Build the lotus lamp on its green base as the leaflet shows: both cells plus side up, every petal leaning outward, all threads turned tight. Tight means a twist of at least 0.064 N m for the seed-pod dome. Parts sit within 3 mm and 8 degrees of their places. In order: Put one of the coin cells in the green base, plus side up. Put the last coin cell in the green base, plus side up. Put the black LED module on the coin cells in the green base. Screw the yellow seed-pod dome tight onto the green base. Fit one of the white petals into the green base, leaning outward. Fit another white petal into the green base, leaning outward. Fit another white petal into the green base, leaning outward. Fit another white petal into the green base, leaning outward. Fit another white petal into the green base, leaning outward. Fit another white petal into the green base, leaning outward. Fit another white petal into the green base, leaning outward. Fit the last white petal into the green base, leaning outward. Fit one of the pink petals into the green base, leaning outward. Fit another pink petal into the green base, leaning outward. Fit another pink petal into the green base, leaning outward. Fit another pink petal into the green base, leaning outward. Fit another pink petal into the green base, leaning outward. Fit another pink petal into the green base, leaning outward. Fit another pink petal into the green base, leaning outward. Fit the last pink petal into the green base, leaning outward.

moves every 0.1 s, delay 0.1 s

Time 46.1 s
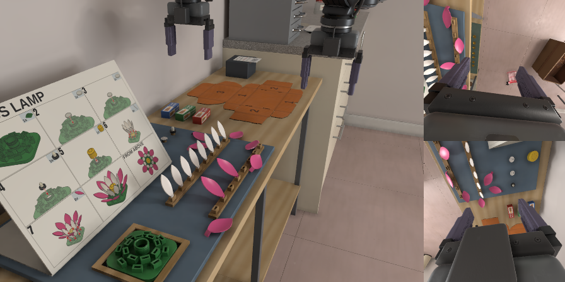C528 R485565484500600500409500541094e542518554 L565576448500600500591500459094e642516496

hold
B500500498
B500501494
B501501487
B501502480
B502503474
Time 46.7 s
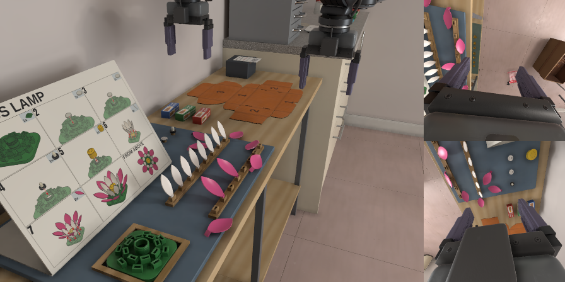C528 R484565485500600500409500542094e542518554 L565576448500600500591500458094e641516495

B502504468
B502504462
B503505456
B503505451
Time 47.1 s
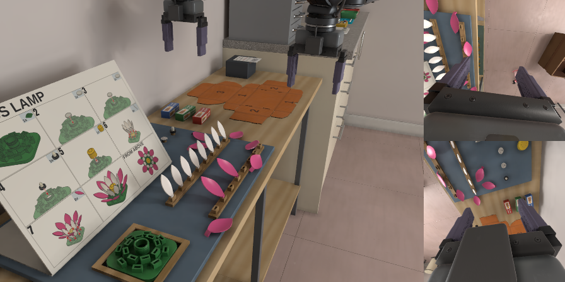C528 R481565496500600500414500551094e545518559 L557576451500600500586500449094e638516490

B503506445
B504506440
B504507436
B504507432
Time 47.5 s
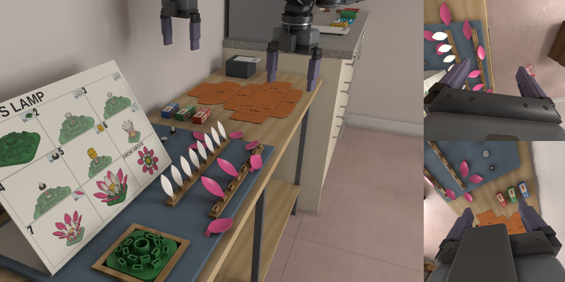C528 R477565514500600500423500564094e551518565 L544576458500600500577500436094e631516483

B505507429
B505508426
B505508423
B505508420
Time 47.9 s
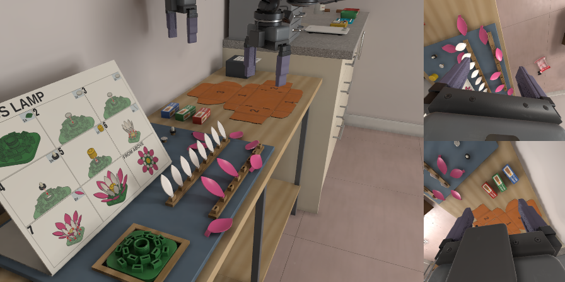C528 R476565535500600500437500578094e560518573 L532576467500600500563500422094e620516475

B505508418
B506509417
B506509417
B505509417
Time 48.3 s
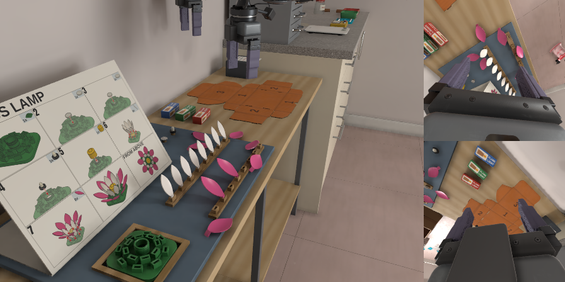C528 R483565566500600500461500592094e572518579 L518576486500600500539500408094e606516469

B505508417
B505508417
B506509418
B505509421
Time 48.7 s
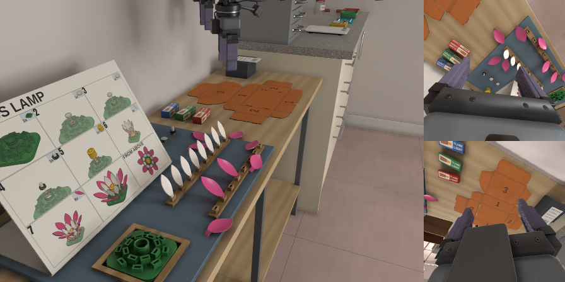C528 R496565592500600500485500599094e586518581 L509576505500600500515500401094e591516466

B505508423
B505507425
B505507428
B504507432
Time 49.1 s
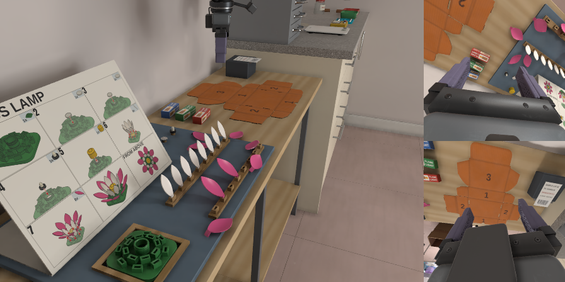C528 R514565612500600500509500600094e598518580 L506576525500600500491500400094e576516468

B504507436
B504507441
B503506446
B503505450
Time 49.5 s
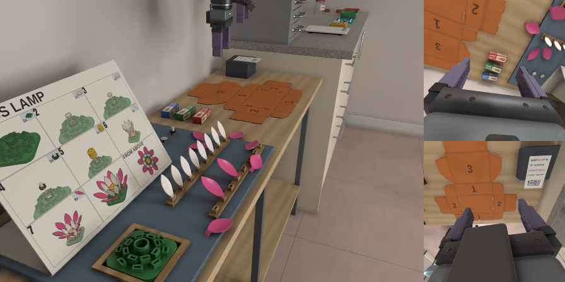C528 R532565626500600500529500596094e609518577 L507576541500600500471500404094e564516471

B503505455
B503504461
B502503468
B501503474
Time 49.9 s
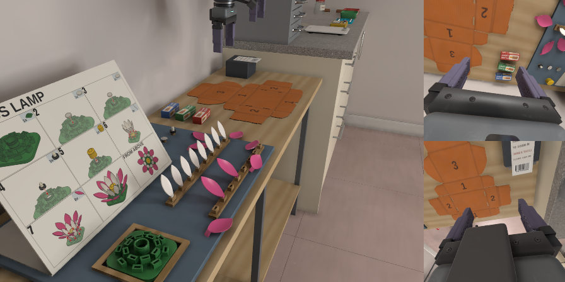C528 R546565632500600500542500591094e615518574 L510576552500600500458500409094e557516475

B501502480
B501501486
B500501493
hold
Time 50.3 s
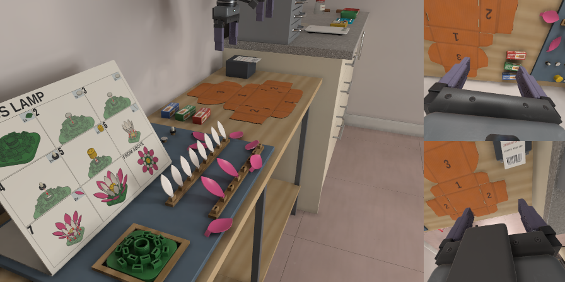C528 R553565635500600500547500588094e618518573 L511576557500600500453500412094e553516478

hold
hold
hold
hold
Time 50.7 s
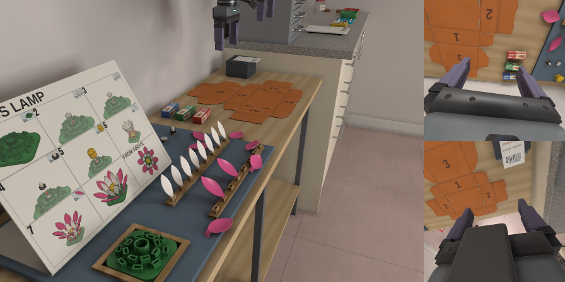C528 R554565635500600500548500588094e619518572 L512576558500600500452500412094e553516478

hold
Re503500503
Re505500507
Re506500509
Re505500509
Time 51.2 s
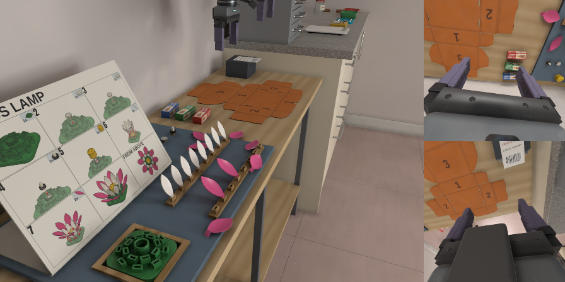C528 R554565635500600500548500588094e620518574 L512576558500600500452500412094e553516478

Re504499510
Re504499511
Re503499511 L499500499499501501460
R499499500 L492500484494510507460
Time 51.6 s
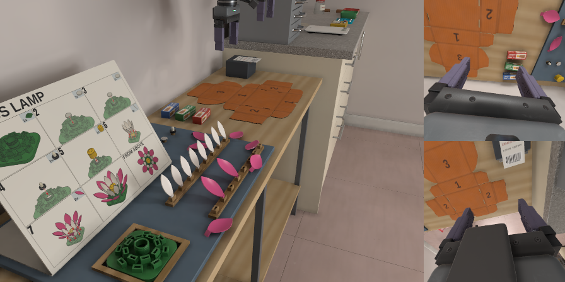C528 R554565635500600500548500588094e622518578 L512576558500600500452500412094e553516478

R498497501501500501500 L483498466486522516460
R496495501501500503500 L478497457484529521460
R495492502502500504500 L478497458486531521460
R494489503503500505500 L479497461489533520472
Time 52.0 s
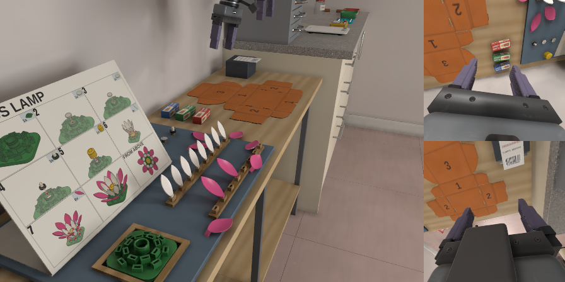C528 R553564635498600501548500588094e622518579 L505575546477597487432475431060e538515465

R493486504503500506500 L479496464492535518500
R492485505504500506500 L480497468495534513500
R491485505504500507500 L481498473498533509500
R491485505504500507500 L481497476499534505500
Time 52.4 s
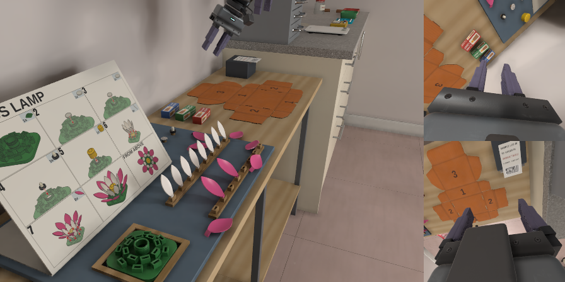C528 R550558637489599506548500588094e622518577 L496574530447585495419447475032e513501446

R489482505504500508500 L476497472498537501500
R489479506505500509500 L474497471497540497500
R489479506505500509500 L472497470495541493500e484446460
R489480506505500509500 L472496470492541490500e490452467
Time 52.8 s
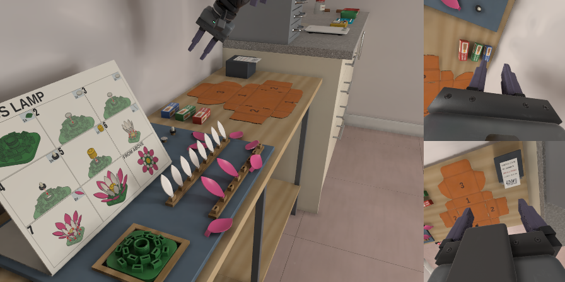C528 R545550640477597512548500588094e619518572 L486572518449583523420445523032e495477432

R488480507505500509500 L471494470489540488500e492459479
R490481506505500508500 L472492468485539488500e490467493
R491482505504500507500 L473489468482537489500e486474508
R492485505504500507500 L476488469480534491500
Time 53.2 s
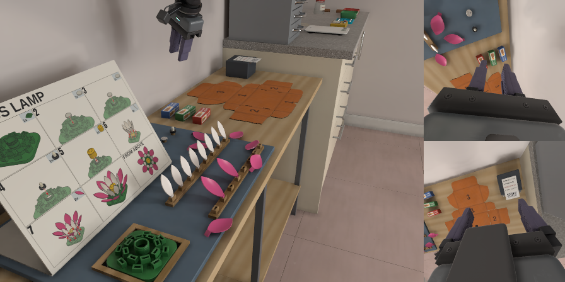C528 R541542642465592519548500588094e613517566 L474570504481593530443464574032e491459422

R493488504503500506500 L479487473480530494500
R495491502502500504500e492499497 L484488479483525496500
R497494502502500502500e497500501 L489492486488518498500
R499496502501500501500 L493496492492511500500
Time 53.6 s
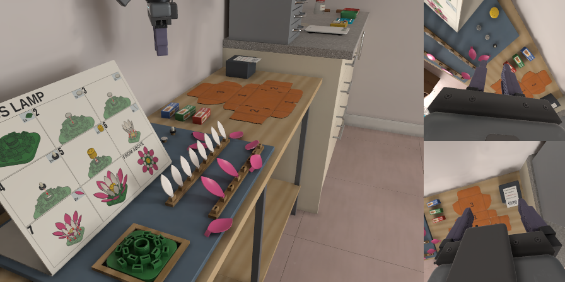C528 R538536644457587523548500588094e607516561 L465564491500600507480493598032e485451429

L497498496
hold
L500500501499500500500
hold
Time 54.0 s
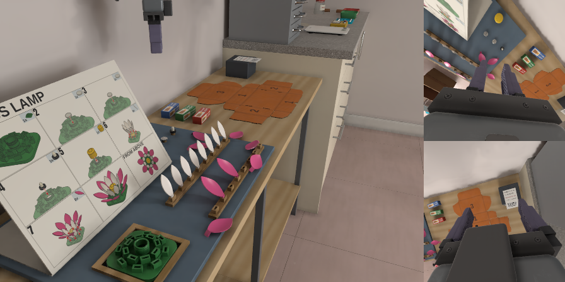C528 R537535644456587524548500588094e607516561 L463563489500600500489500599032e484450432

hold
R500501499 L500501500
R500504500e500504499 L500504500e500503500
R500508500e500509499 L500509500e500507500
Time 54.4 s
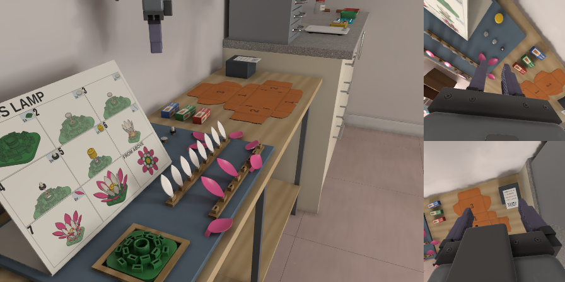C528 R537535644456587524548500588094e607516561 L463563489500600500489500599032e483450433

R500513500e500514500 L500513500e500513499
R500517500e500518501 L500517500e500517499
R500522500e499520499 L500521500e500520500
R500500500e502503503 L500500500e500502499
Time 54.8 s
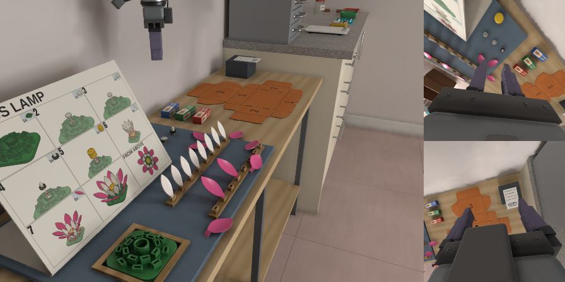C528 R537541644456587524548500588094e607522561 L463569489500600500489500599032e483456433

Re501491501 Le500490499
hold
hold
hold
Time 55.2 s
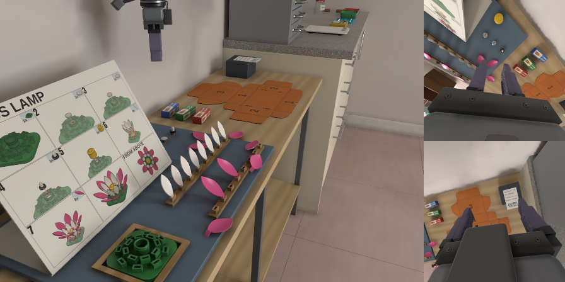C528 R537540644456587524548500588094e606522561 L462568489500600500489500599032e483456433

hold
R500501500
R500505500e500504500 L500499500e500502498
R500509500e500509501 Le500505497
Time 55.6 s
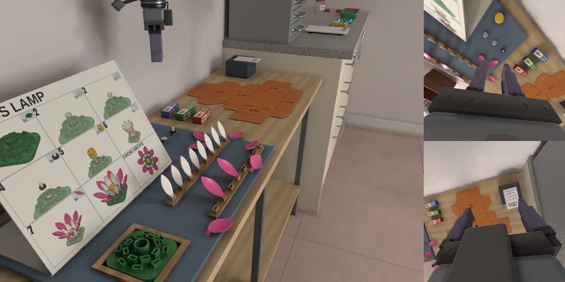C528 R537541644456587524548500588094e607522561 L463569489500600500489500599032e483456433

R500512500e501514501 Le500507495
R500515500e501516500 Le501508495
R500517500e500518500 Le501509494
R500518500e500519501 Le501510494
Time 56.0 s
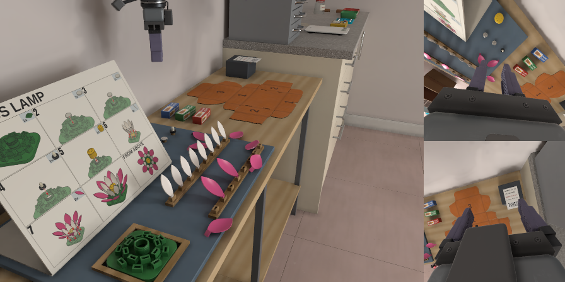C528 R537546644456587524548500588094e607527561 L463569489500600500489500599032e483459431

R500518500e500519501 Le501510495
R500517500e500518501 L500500500e501510496
R500515500e500516500 Le501509496
R500513500e500513500 L500501500e501507497
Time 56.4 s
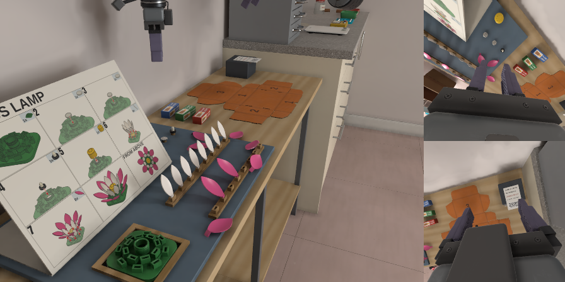C528 R537554644456587524548500588094e606535561 L463569489500600500489500599032e484463429

R500509500e500509500 Le500505499
R500504500e500504500
hold
hold
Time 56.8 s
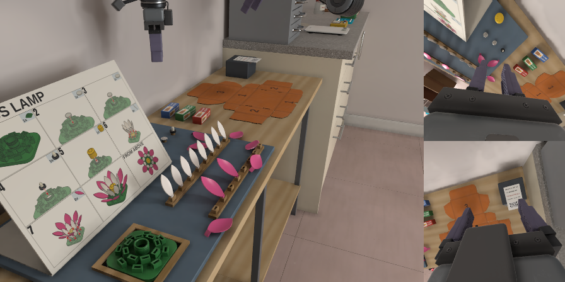C528 R537558644456587524548500588094e607539561 L463569489500600500490500599032e484465428

R500501500
hold
hold
R500502500 L500502500
R500506500e500506500 L500506500e500506500
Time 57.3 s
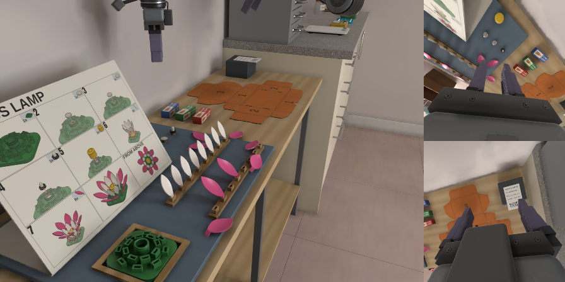C528 R537558644456587524548500588094e607539561 L463569489500600500489500599032e484465428

R500512500e501513501 L500512500e500513499
R500517500e501519501 L501518500e500518499
R500522500e499520499 L501522500e500521500
R500500500e502503503 L500500500e500502499
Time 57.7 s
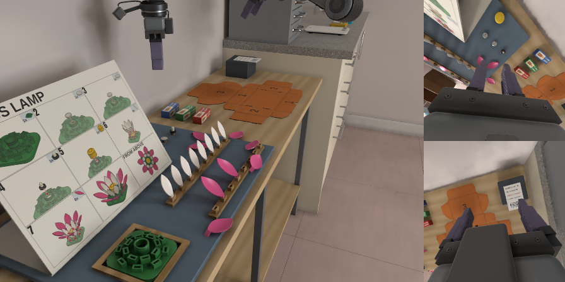C528 R537563644456587524548500588094e606544560 L463574489500600500489500599032e484470428

Re501491501 Le500490500
hold
hold
hold
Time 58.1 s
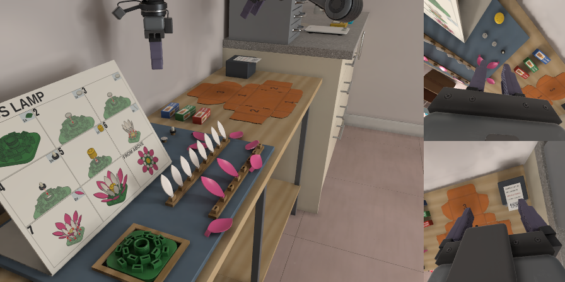C528 R537563644456587524548500588094e606544560 L463574489500600500489500599032e484470428

hold
R499499501501499500500
R495494502505497499500
R489487503511493498500
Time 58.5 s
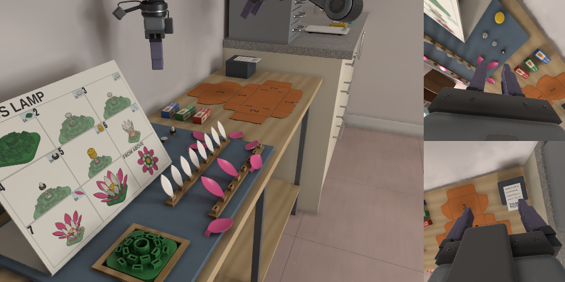C528 R537563644456586525547499588094e606544561 L463574489500600500489500599032e484470428

R484483502516488497500
R480482497517485497500
R480486491516485497500
R485491489513487497500
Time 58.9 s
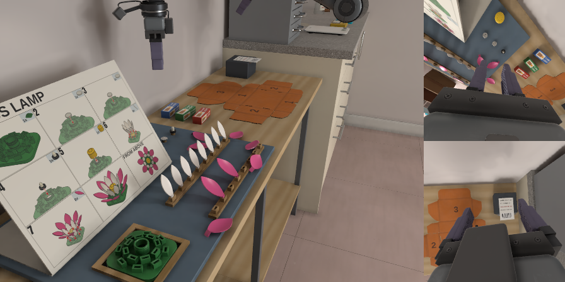C528 R529556644454581536529476592094e615546570 L463574489500600500489500599032e484470428

R492496492507492498500
R496498496502497500500
hold
hold
